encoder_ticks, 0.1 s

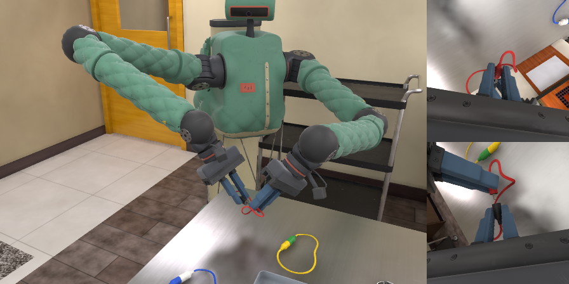R joints -54 123 42 105 118 -36 15, 822 -334 72, 35 45 -82, 32 -88 -35, 14. L joints 77 1 -68 64 97 -74 69, 870 -309 70, -15 -62 -77, 27 -77 57, 13. Torso joints 499. Camera 1547 -630 536, -89 27 -37, 29 96 0
1439,3449,2525,3244,3391,1634,2215,14,2927,2064,1270,2778,3151,1203,2839,13,499

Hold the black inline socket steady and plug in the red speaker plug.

1439,3449,2525,3244,3391,1634,2215,0,2926,2064,1269,2781,3150,1204,2841,0,499
